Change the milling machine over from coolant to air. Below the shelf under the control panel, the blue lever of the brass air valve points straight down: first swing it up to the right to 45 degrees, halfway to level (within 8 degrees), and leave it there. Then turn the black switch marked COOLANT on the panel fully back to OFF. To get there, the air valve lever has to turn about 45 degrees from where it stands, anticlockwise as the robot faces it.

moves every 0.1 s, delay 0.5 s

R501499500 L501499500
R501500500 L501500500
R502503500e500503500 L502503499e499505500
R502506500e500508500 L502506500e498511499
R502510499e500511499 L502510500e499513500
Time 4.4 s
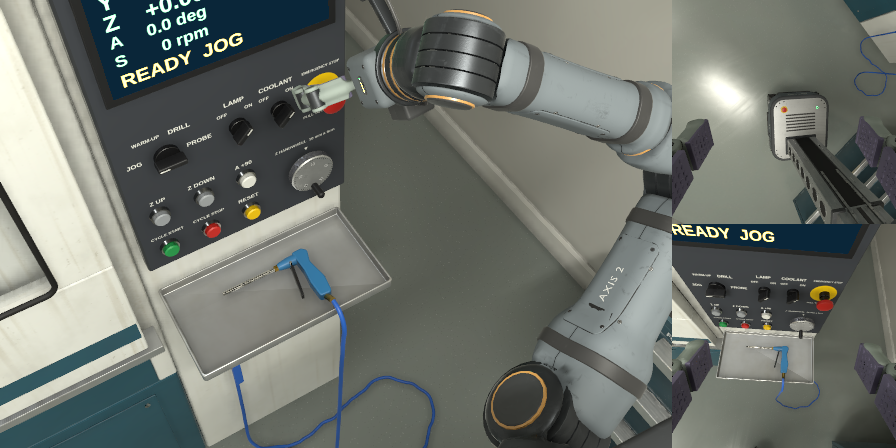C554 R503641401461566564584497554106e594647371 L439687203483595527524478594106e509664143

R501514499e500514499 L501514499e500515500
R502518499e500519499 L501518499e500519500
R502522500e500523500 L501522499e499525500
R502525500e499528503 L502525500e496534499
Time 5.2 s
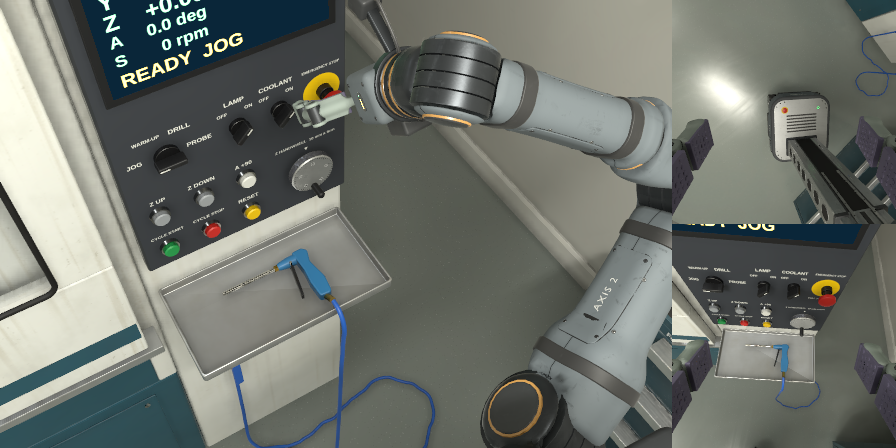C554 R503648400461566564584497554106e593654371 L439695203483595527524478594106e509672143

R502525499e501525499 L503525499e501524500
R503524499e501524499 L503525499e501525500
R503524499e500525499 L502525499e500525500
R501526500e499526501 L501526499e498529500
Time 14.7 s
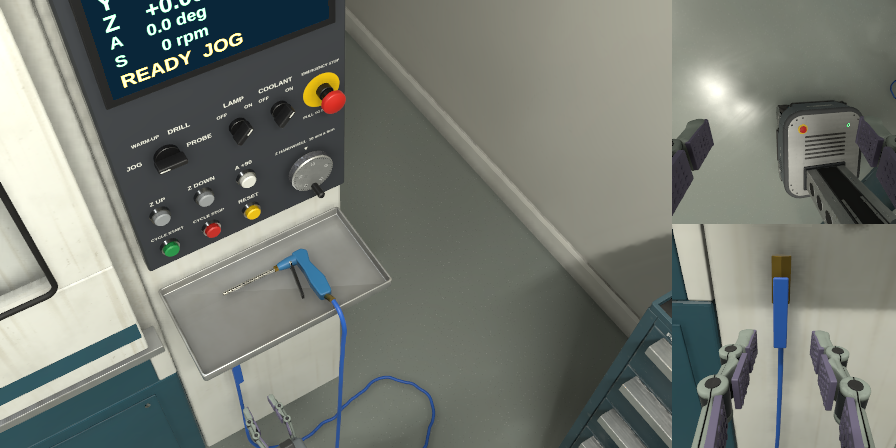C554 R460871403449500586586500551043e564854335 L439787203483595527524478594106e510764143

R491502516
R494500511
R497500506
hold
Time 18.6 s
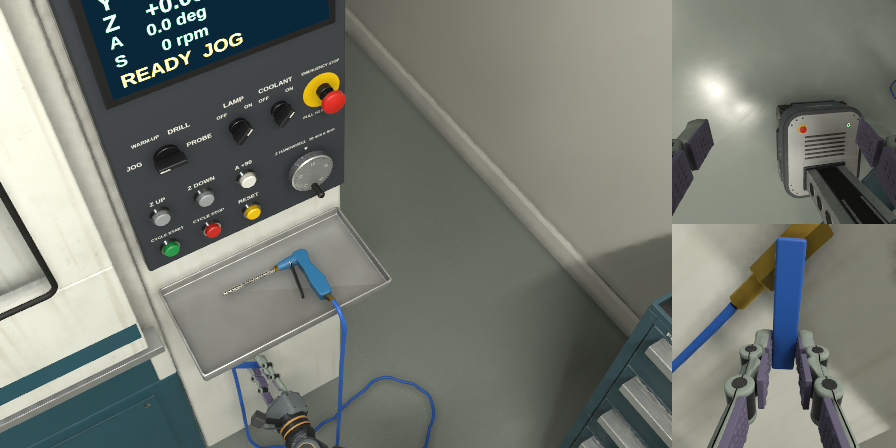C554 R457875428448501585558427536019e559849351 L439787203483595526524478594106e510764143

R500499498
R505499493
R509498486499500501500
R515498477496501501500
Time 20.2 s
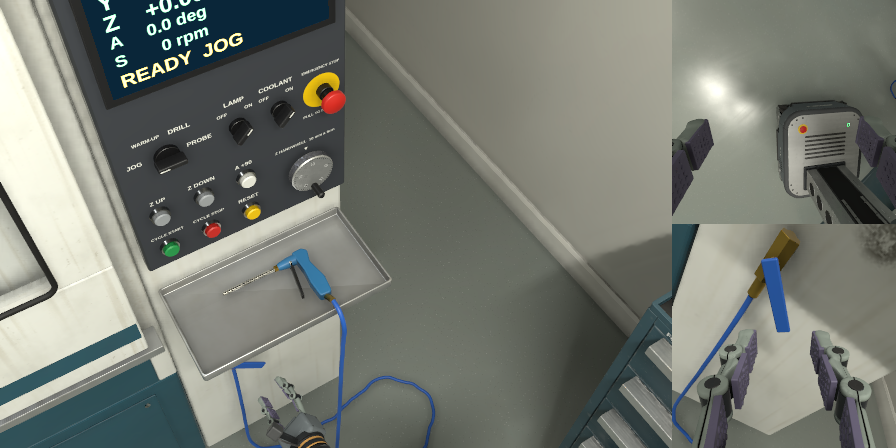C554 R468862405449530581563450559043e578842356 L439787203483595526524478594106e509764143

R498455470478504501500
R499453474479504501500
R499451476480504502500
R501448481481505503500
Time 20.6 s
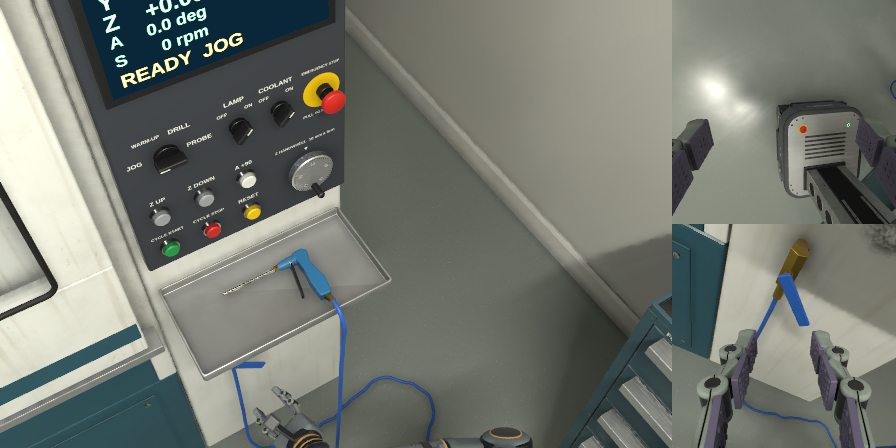C554 R467849394450549571567470568043e574833368 L439787203483595526524478594106e509764143

R503444484482507504500
R506439489484508505500e487440522
R508435493486509506500e495441517
R511433499489510508500e509425512
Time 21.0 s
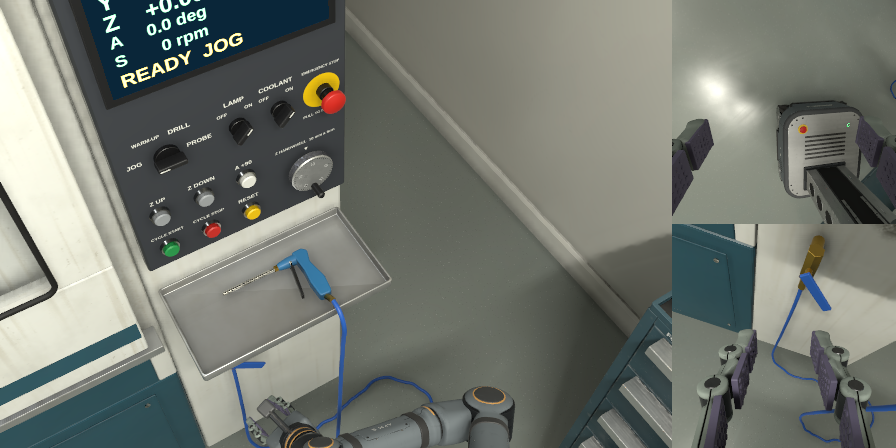C554 R466834384451565558570489571043e565819382 L439787203483595526524478594106e510764143

R512433503492510509500e518427505
R513433508495511511500e513453501
R514433512498511513500e508474499
R514434517500512514500e506487499
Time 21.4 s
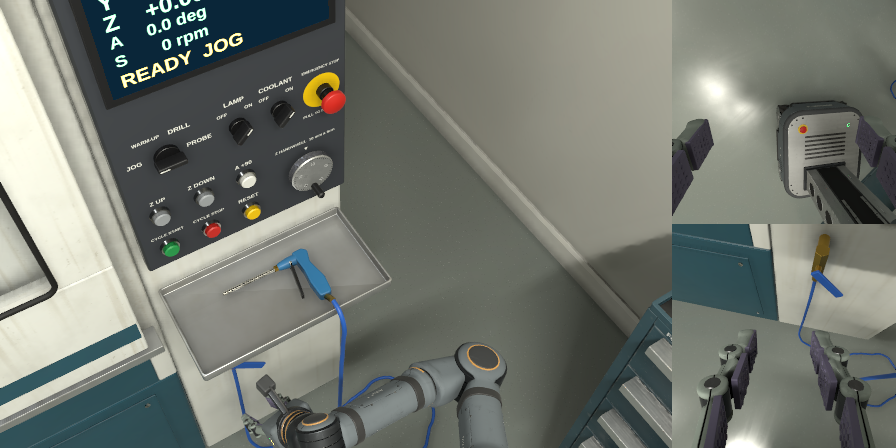C554 R467814379452573548576506565043e560798391 L439787203483595527524478594106e509764143

R515435521503512515500e516475495
R515435524504512516500e527463490
R515436526505512516500e538449482
R514436528505512516500e540450477
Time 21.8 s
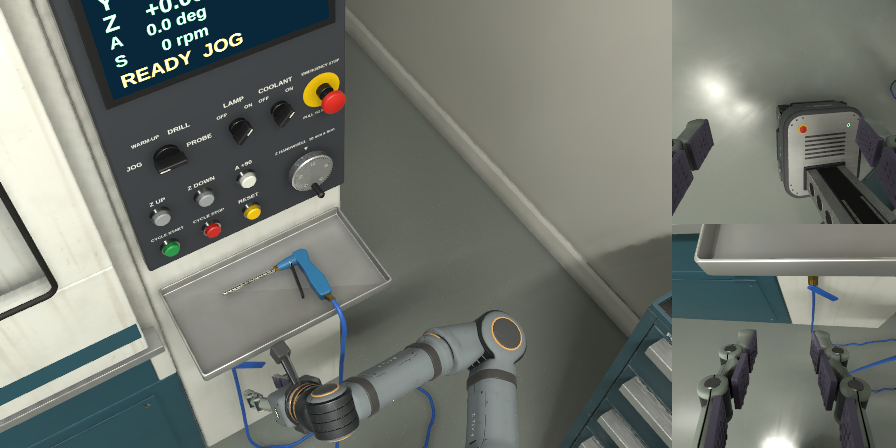C554 R471791380450571549581520554043e564780393 L440787203483595527524478594106e509764143

R514438530506511516500e534455476
R513439531506511515500e529465475
R514441533505510515500e523470477
R515441534505510514500e519473478
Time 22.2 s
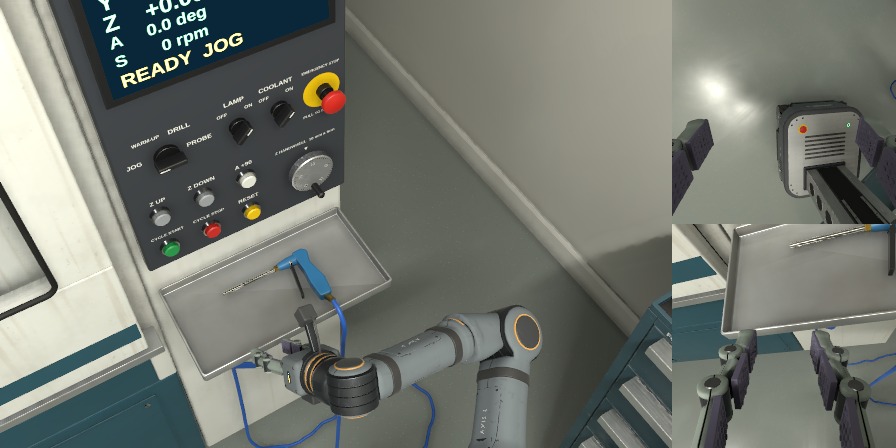C554 R476769388446560558584533544043e572768390 L439787203483595526524478594106e509764143

R515442535505510514500
R515443535505510514500
R515444536505510514500
R516444536506509513500
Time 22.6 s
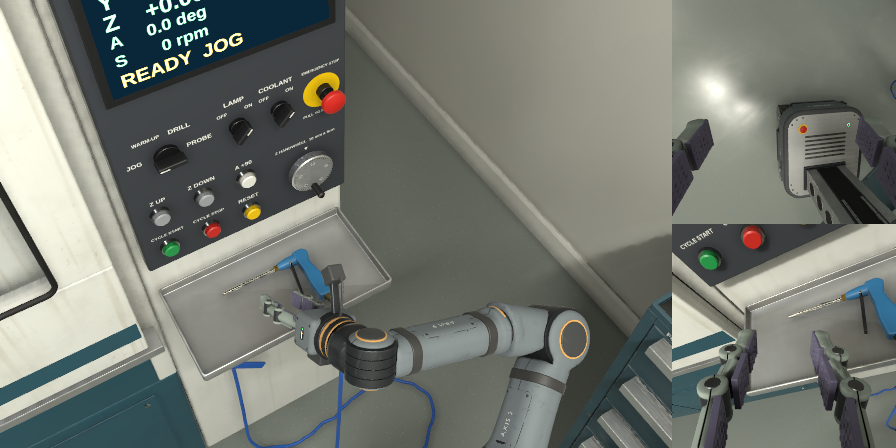C554 R481748399445547569582545535043e584754381 L439787203483595526524478594106e509764143

R517445536506509513500
R516450532505508512500
R514457528504507511500
R511466521504506508500
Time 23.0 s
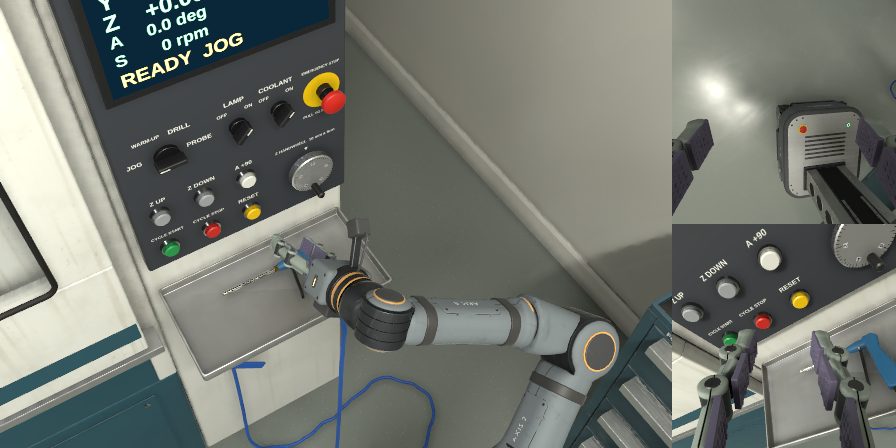C554 R485729412447534578577557528043e588745373 L439787203483595526524478594106e509764143

R508475516503504506500
R505485509502503504500
hold
R502498501
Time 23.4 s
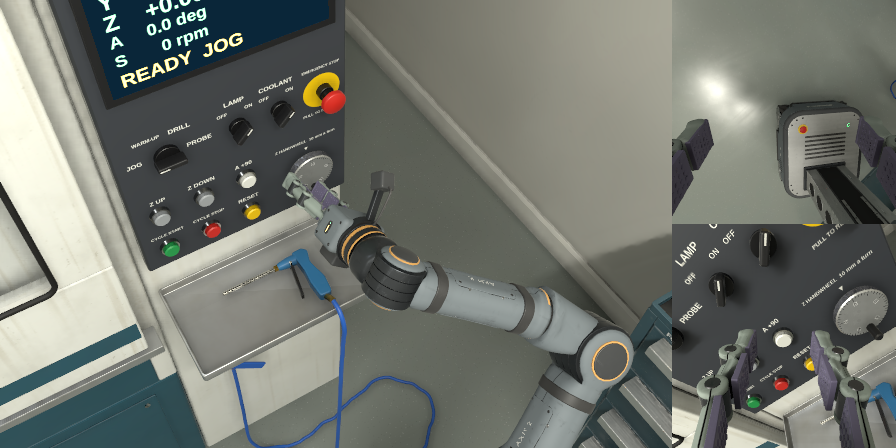C554 R491711423451522584571566524043e589738368 L440787203483595526524478594106e509764143

hold
hold
hold
R496500507502500501494
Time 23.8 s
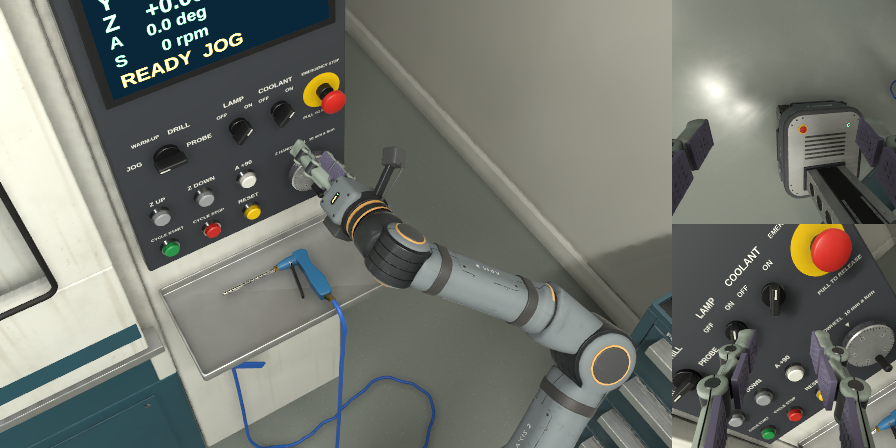C554 R492704428454518587568570522043e588735366 L439787203483595526524478594106e509764143

R491501515505500502500
R485502527508501504500
R482502533510501505500
R482502533510502505500
R485500528508501504500
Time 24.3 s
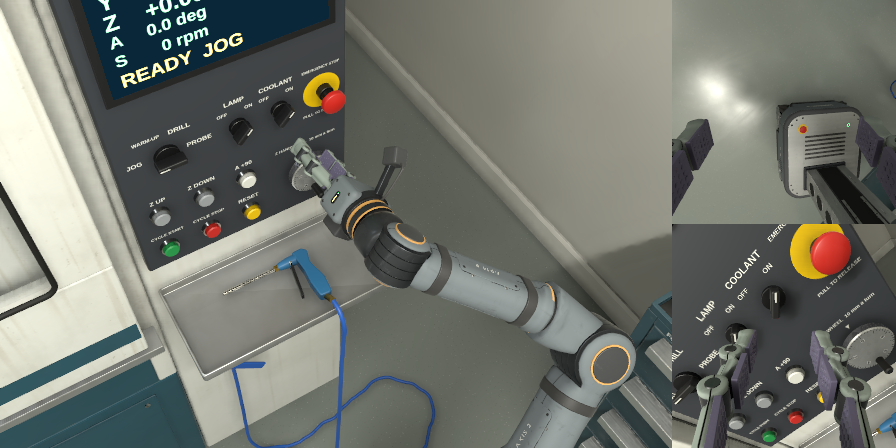C554 R492704428454517587568570522043e588735366 L439787203483595526524478594106e509764143

R489499521506501503500
R492498515
R495499511
R497499508501500501500
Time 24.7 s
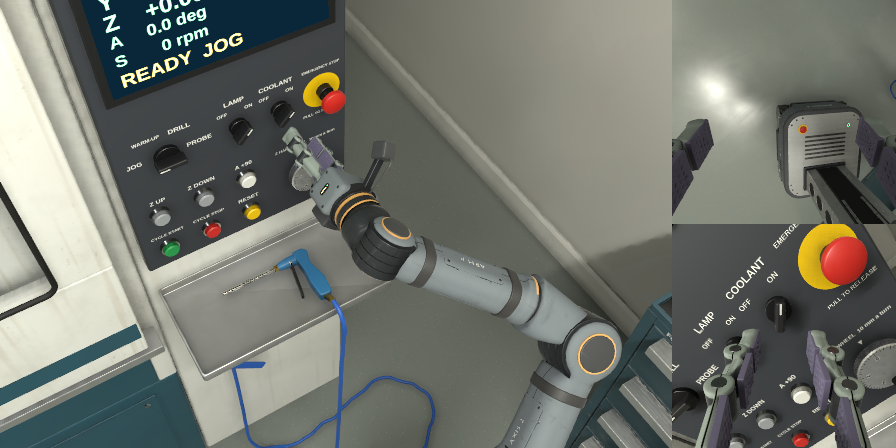C554 R487705437454507588565570528037e583740373 L439787203483595527524478594106e509764143

hold
hold
hold
hold
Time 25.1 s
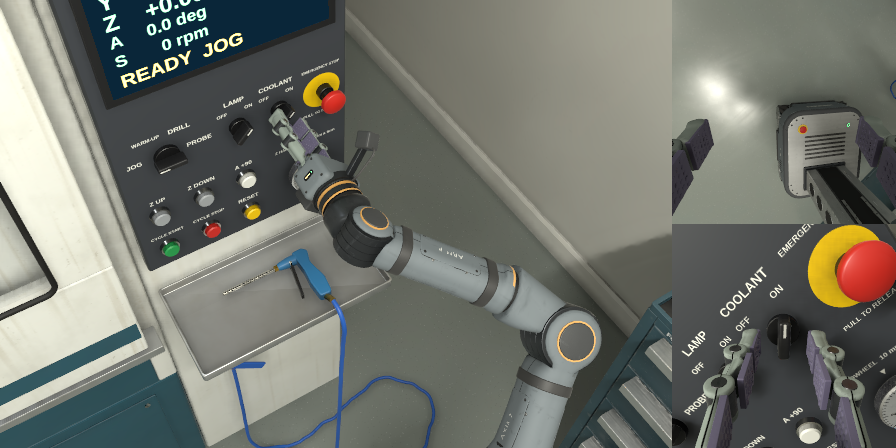C554 R482705445455500589564570532038e579740375 L439787203483595526524478594106e509764143

hold
hold
R502499499
hold
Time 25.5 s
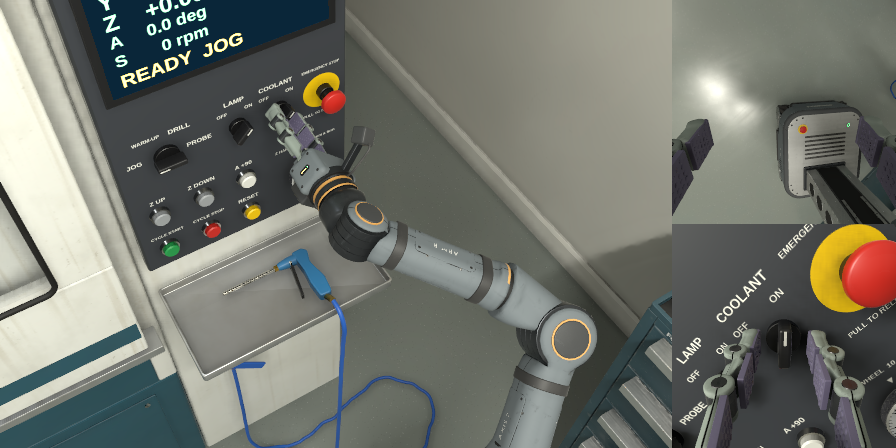C554 R482706446455500589563571532037e578740375 L439787203483595526524478594106e509764143

hold
hold
R501499499500500500462
hold
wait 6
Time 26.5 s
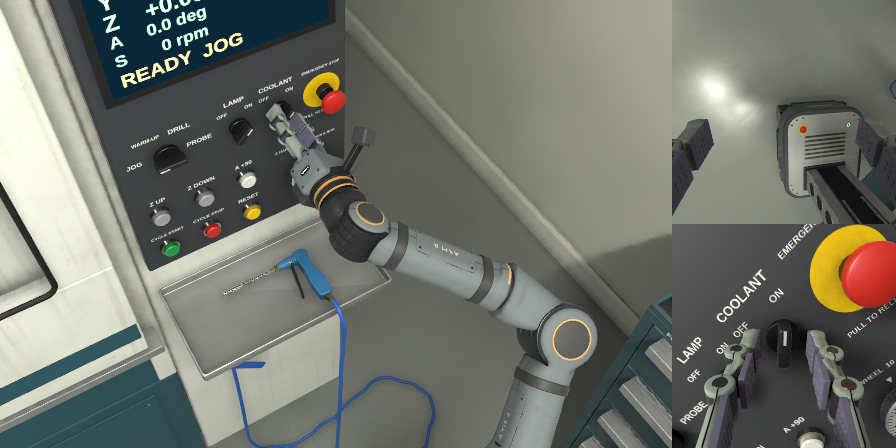C554 R482706446455500589563571532028e579740375 L439787203483595526524478594106e509764143

R501498499500500499500
R501499499503500493500
R501499499507500484500
R501499499515501468500
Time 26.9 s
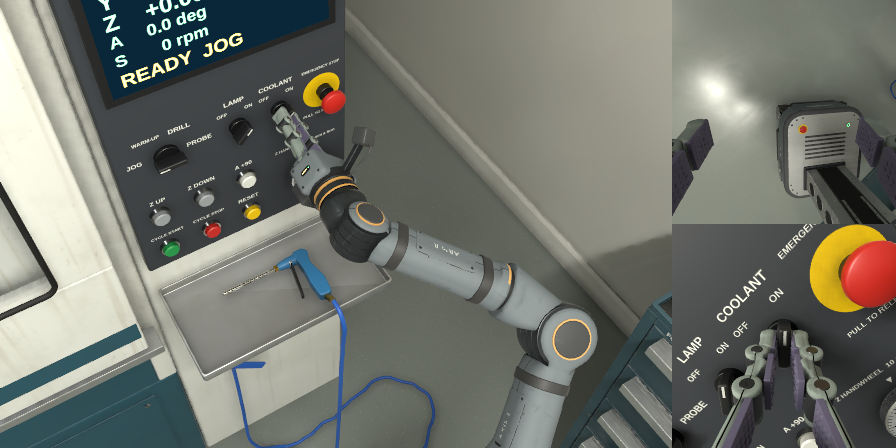C554 R482706446455499589563571533010e579740376 L440787203483595526524478594106e509764143

R501499499522501455500
R501499499526501445500
R501499499527501441500
R501499499527501441500
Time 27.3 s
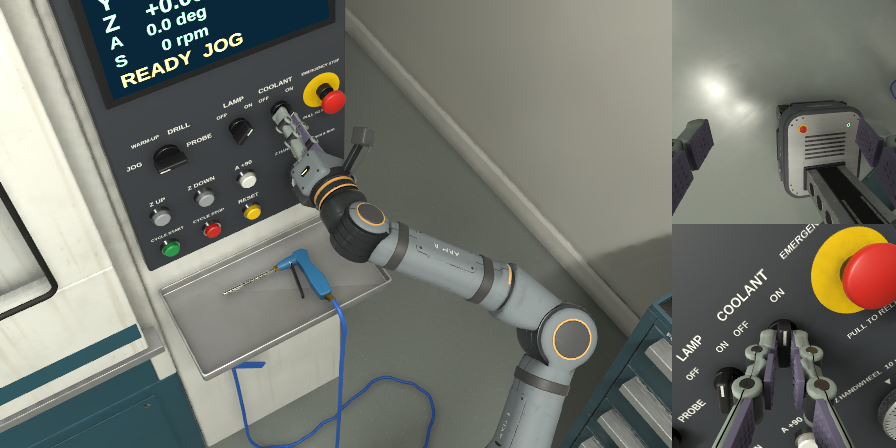C554 R482706446454499589567565535010e579741376 L440787203483595526524478594106e509764143

R501499499526501444500
R501499499523501451500
R501499499519502459500
R500499499514502470500
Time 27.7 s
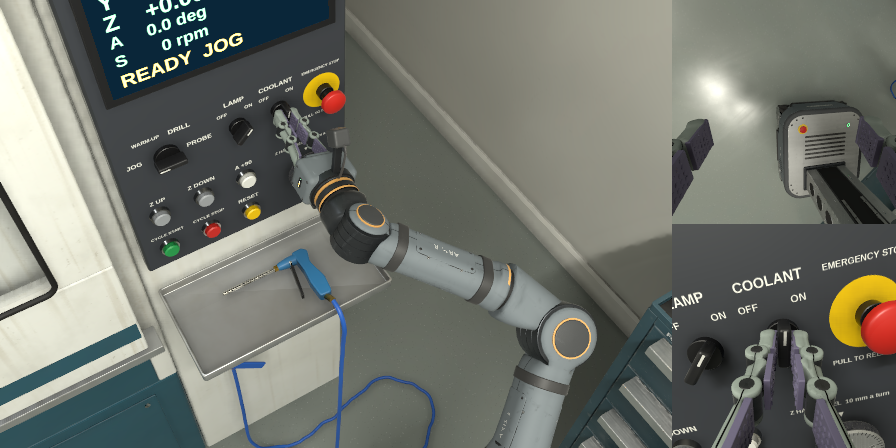C554 R482706446454498589589504546010e579741376 L440787203483595526524478594106e509764143

R500499499510502480500
R500499499505502489500
hold
R500499499502501496500
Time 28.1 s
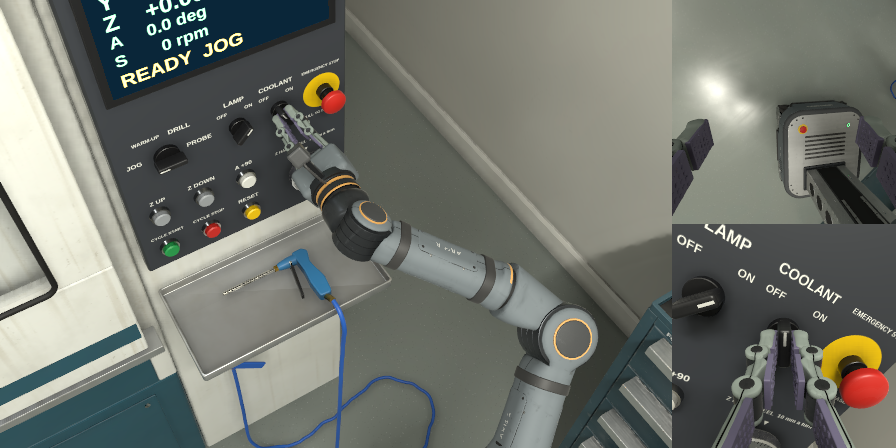C554 R482706446453500588571441538010e579741376 L440787203483595526524478594106e509764143

hold
hold
R500499499502501497533
hold
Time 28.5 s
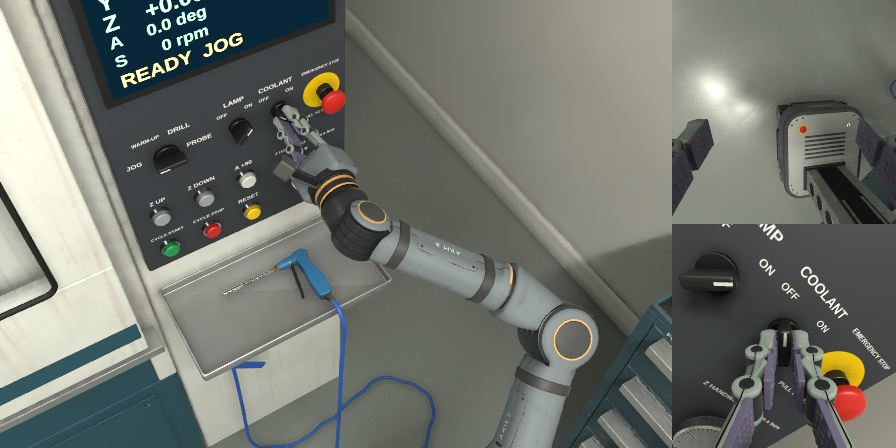C554 R482706446454501589561428532010e579740375 L440787203483595526524478594106e509764143

hold
R501499499501501498500
hold
hold
R502499499
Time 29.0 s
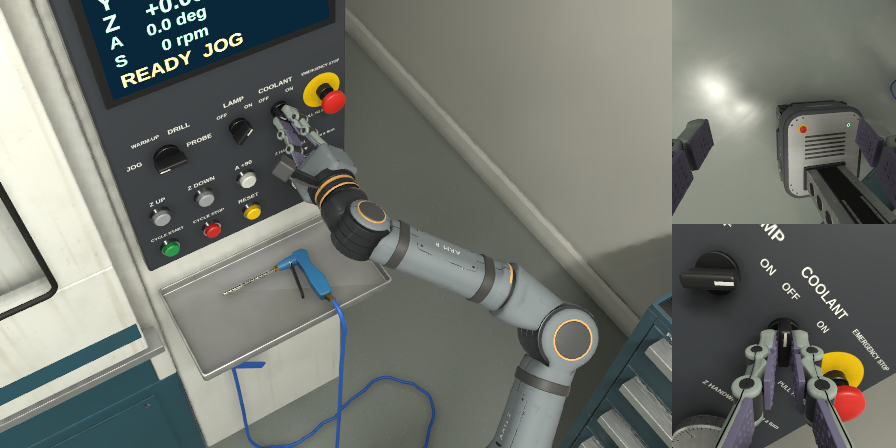C554 R482706446454501589560427532012e579740375 L440787203483595526524478594106e509764143

R503499494
R506499488
R511498479
R514497472
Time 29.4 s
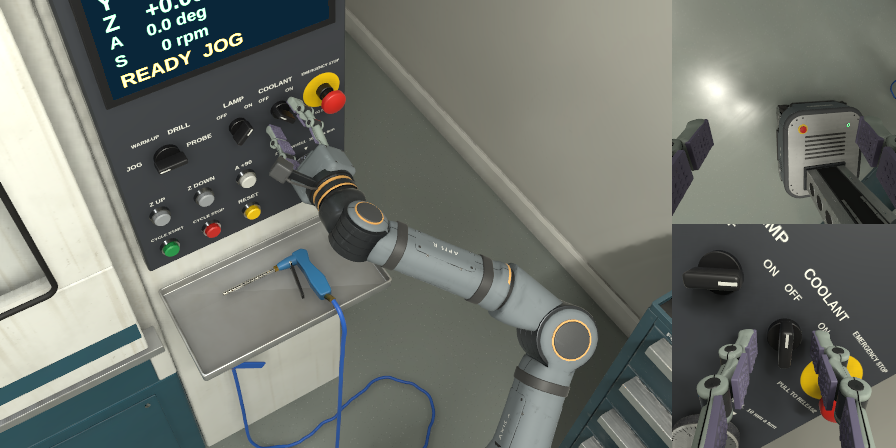C554 R482706446455501589559426531043e578739375 L440787203483595526524478594106e509764143

R517497463
R517496459
R516496460
R513495466
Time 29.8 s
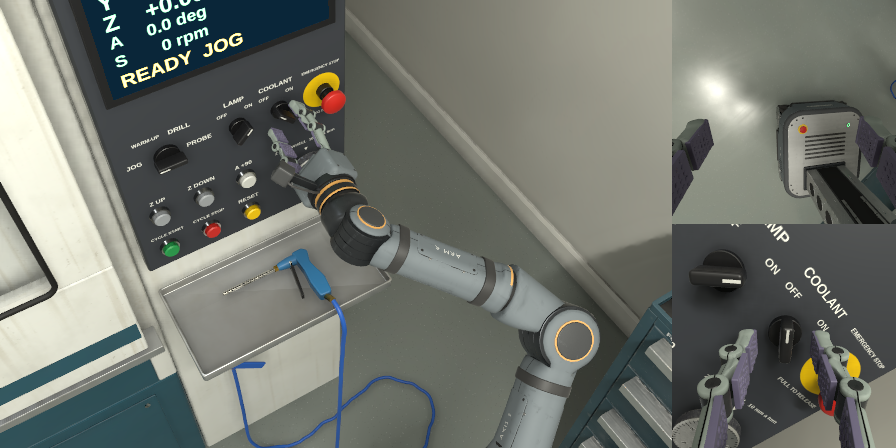C554 R483706443455501589559425530043e580741375 L439787203483595526524478594106e509764143

R510497474
R507497482
R504498489
hold
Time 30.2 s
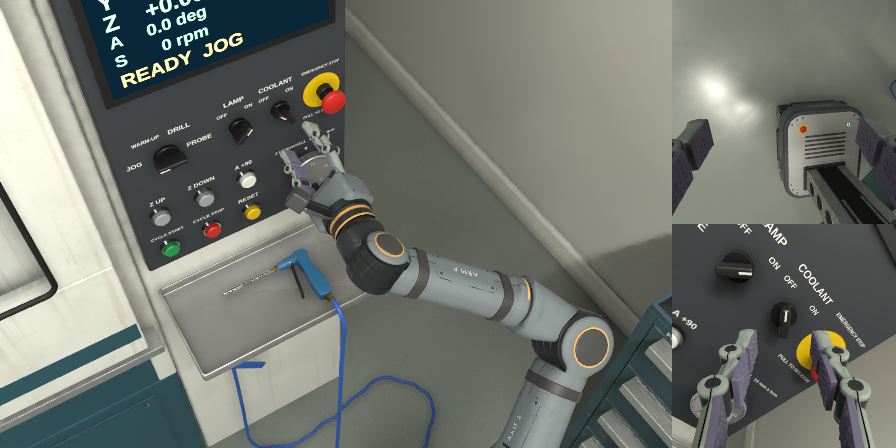C554 R489704429455500589559425530043e586743374 L440787203483595526524478594106e509764143

hold
hold
hold
R502499500
